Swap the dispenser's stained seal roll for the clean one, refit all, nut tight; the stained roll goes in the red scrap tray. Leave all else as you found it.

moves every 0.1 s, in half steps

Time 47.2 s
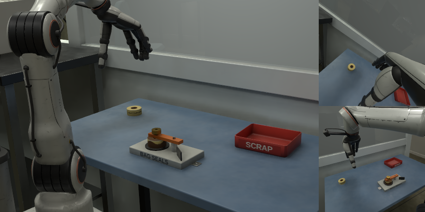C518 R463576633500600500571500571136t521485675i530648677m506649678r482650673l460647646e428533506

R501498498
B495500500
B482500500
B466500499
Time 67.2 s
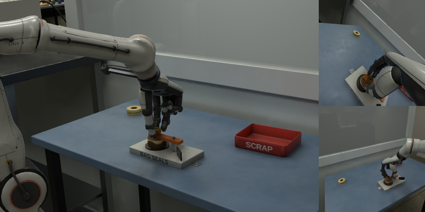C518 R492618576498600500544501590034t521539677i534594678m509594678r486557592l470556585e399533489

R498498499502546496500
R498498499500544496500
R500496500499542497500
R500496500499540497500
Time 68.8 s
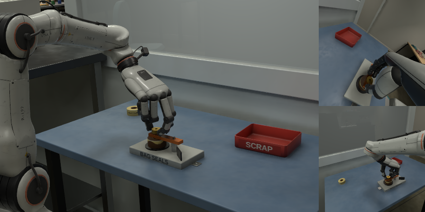C518 R492618576501600502572501431034t521539676i534594678m509594678r486558593l470556585e414533505

R500502500496598503500
R500502500498598504500
R501502498498598504500
R501502498498598504500
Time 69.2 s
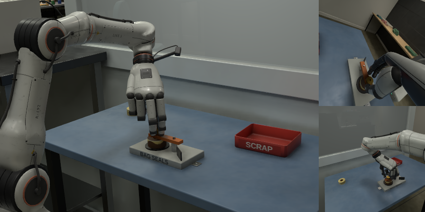C518 R492618576501600500497500400034t521539676i534594678m509594678r486558593l470556585e427538523

R500502500501598503500t500501500i500497500m500499500
R500502500501570503500t500507500i500494500m500494500
R499500497501540503500t500510500i500494499m500490500
R499500497501516503500t500504500i499494499m500496500
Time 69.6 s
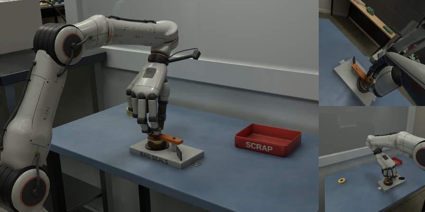C518 R492618576501600500453500412023t521544677i534588678m509587678r486558593l470556585e436543529

R499498497t500499500i500495500m500495500
Rt501511497i499496499m500496498r500500499l500500498
Rt503525492i498491497m500490496r500500496l500500496
R499500497500496500500t503527491i498491496m500490495l501500496
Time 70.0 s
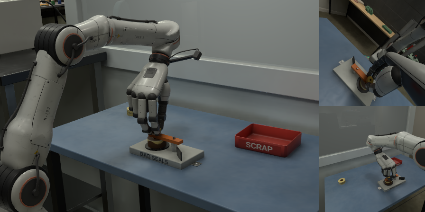C518 R492618576500600500453500412020t521545676i534585678m509586677r486557592l470556583e437543529

R499498497500466500500t503527491i498490496r500500496l501501496
R499498497500426500500t503530490i498488496m499488495r500500496l501501496
R498498495500404500500t503533487i498486495m499486493r500500496
R498498495501400498500t504535486i497485495r500501496l500501497
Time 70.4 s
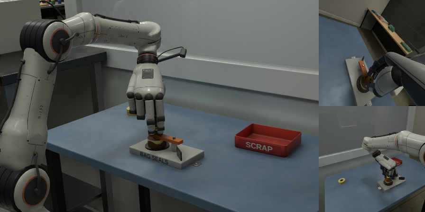C518 R492618576499600500506500400018t522546676i534584677m508585677r486557586l470557578e430540525

R500498496501398498500t503535487i497486495r500501496l500501497
R500496496499398497500t503534487m500487494r499501496l500501497
R500496496499398497500t502533487r499501496l500501497
R500498496501400498500t502532488i498487495m500488495l500501497
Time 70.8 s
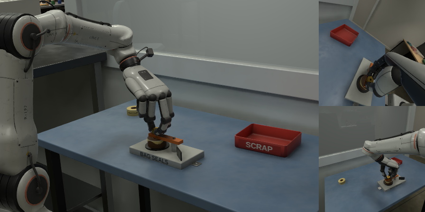C518 R492618576499600500574501432018t522546676i533585677m509585677r486559581l469558574e417534509

R500498496501398498500t502531489r500502498l500501498
R500498496501400498500i498488496m499489495r500502499
R500498496501404498500t501530489r500502499
R500498496504410497500t501529489m500489495
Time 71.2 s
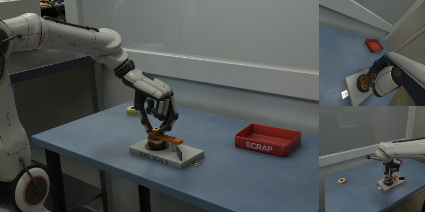C518 R491618576498600499600501491018t522546676i534585677m508585677r486560580l469559573e405533489

R500498496504422497500
R500498496504434497500
R500500496503442499500
R502500496503448499500
